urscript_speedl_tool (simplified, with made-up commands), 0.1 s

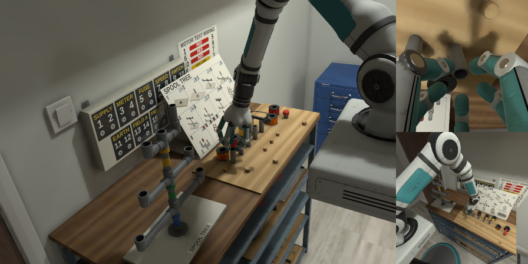R 55 679 1067, -24 97 -9, -91 -26 -33, 37, tips 0 -27 146, 25 -8 147, 15 21 147, -16 21 146, -26 -8 146. Base. Camera 767, -5 50 86, 100 10 0

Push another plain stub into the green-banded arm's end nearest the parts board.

speedl(in_tool([-0.008, -0.026, 0.078, 0.00, 0.00, 0.00]), a=5)
rq_move(195)
set_thumb([0.000, 0.000, 0.000])
set_index([0.000, 0.000, 0.000])
set_middle([0.000, 0.000, 0.000])
set_ring([0.000, 0.000, 0.000])
set_little([0.000, 0.000, 0.000])
set_base([0.000, 0.000, 0.00])
